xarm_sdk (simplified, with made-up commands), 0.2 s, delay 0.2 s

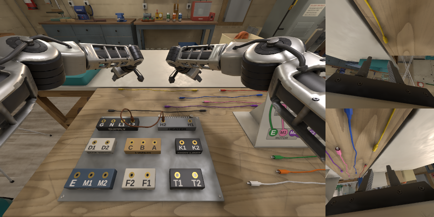R 654 -181 889, 40 -64 -66, 84 54 -1, 38. L 667 246 887, 41 62 -67, -84 55 0, 45. Base. Head 0 45. Camera 121 0 1186, 71 0 -71, 0 -100 0
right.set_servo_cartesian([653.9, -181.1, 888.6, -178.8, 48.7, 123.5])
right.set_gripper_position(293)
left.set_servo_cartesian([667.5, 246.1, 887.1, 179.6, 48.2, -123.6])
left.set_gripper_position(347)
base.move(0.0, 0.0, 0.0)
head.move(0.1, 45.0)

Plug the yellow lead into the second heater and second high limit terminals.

right.set_servo_cartesian([654.8, -182.5, 832.3, -179.5, 48.2, 123.1])
right.set_gripper_position(251)
left.set_servo_cartesian([664.4, 246.3, 831.9, 179.8, 48.0, -120.4])
left.set_gripper_position(231)
base.move(-0.1, 0.0, 0.0)
